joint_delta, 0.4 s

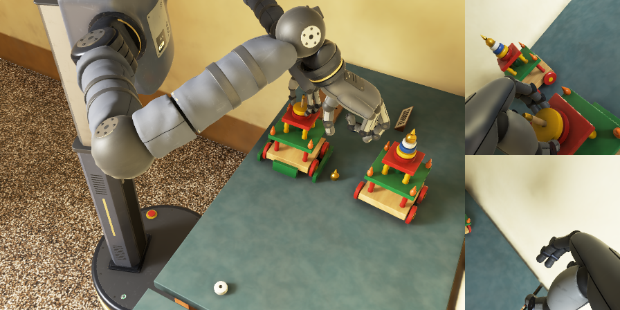R joints 111 66 -84 99 -98 82 -147, 559 -351 536, 0 0 -100, 100 0 0, 48, tips 15 16 124, 23 78 125, 6 79 125, -10 40 66, -21 39 59. L joints 52 47 -73 116 44 -56 31, 490 103 209, 3 -2 -100, -78 63 -3, 42, tips 15 -16 124, 24 -73 125, 6 -73 125, -10 -42 56, -22 -41 51. Torso joints 849. Base. Camera 447 -990 1101, -10 69 -71, 99 15 0

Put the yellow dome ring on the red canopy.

R500499500499500500500501t500500500i500500500m500499500r500501500l501500500 L498499499498498503499506t500504500i500497500m500497500r500500500l501501501 B500500500
